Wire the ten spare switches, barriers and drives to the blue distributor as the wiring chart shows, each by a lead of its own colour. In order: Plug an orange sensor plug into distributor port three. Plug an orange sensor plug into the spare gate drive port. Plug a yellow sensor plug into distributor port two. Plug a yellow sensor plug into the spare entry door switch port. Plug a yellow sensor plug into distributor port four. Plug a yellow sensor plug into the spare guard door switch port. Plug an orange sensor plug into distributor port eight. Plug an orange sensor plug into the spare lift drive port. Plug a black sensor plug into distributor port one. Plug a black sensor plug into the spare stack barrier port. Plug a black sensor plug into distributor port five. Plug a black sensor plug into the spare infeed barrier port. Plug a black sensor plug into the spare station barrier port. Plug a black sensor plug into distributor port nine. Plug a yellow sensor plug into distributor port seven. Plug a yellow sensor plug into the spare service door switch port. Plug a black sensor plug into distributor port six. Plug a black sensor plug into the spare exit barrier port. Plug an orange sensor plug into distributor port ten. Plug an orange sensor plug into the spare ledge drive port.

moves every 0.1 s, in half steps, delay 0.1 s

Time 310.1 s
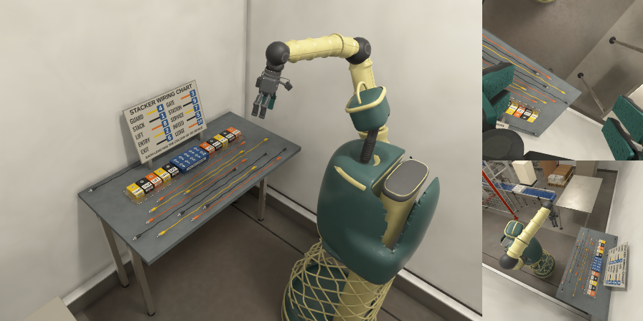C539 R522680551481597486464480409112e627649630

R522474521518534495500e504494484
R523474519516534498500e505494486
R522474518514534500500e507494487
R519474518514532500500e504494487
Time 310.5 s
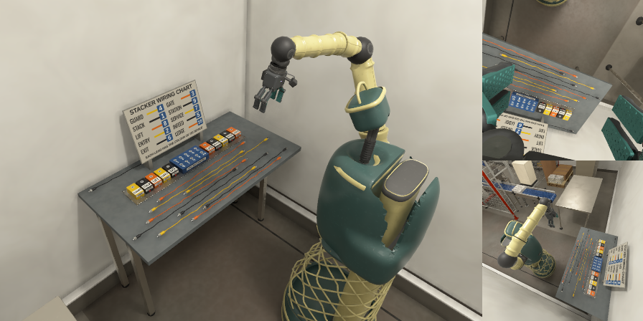C539 R527675556482598503440492420112e628648627

R517476516513528501500e504494487
R516478515511526502500e504496490
R517480514511526502500e504496490
R516480512511524502500e502496489
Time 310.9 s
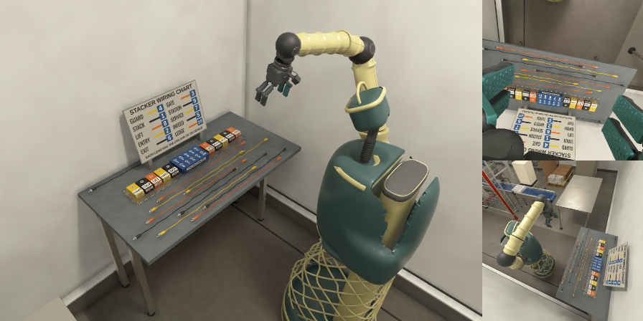C539 R531669560483597516424497435112e629646625

R513482510509520503500e503496491
R512484508507518504500e503498494
R509486508507516504500e501498496
R507488507506512503500e500498494
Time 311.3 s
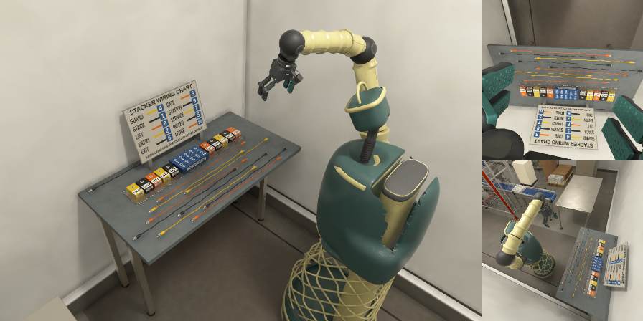C539 R534666563483595525415499447112e630646624

R506492505504510501500e500498494
R506494503503508500500e501498496
R504496501503504500500
hold
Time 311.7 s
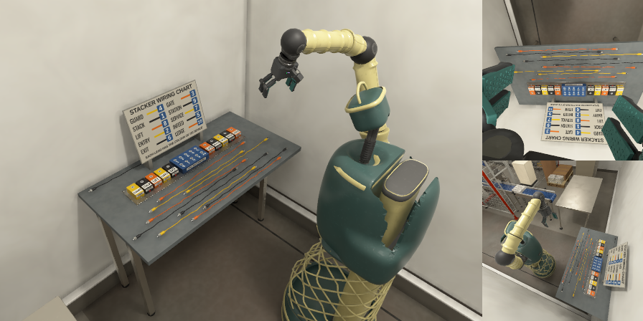C539 R535664564484595528411499453112e631645623

R500500500
hold
hold
hold
B500500502
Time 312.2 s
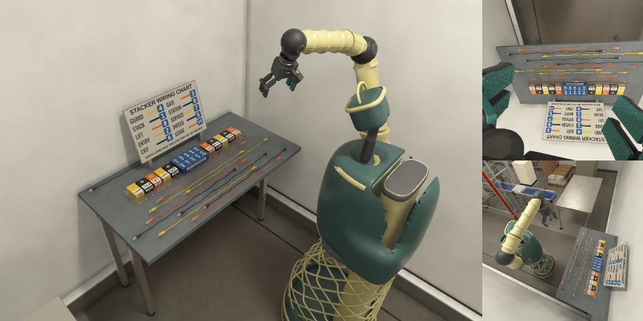C539 R535664564484594529411500454112e631645622

B500500506
B500500513
B500500521
B500500528
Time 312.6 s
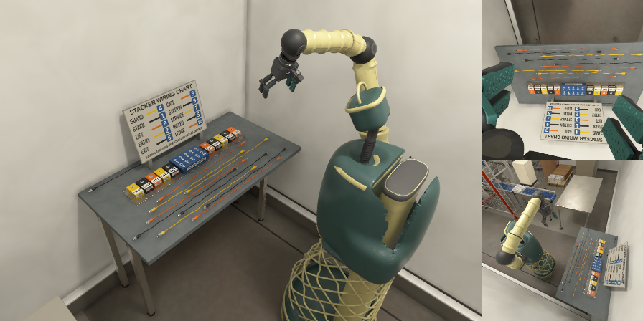C539 R535664562484594529412500452112e629645622

B500500535
R500500497 B500500541
B500500547
B500500553
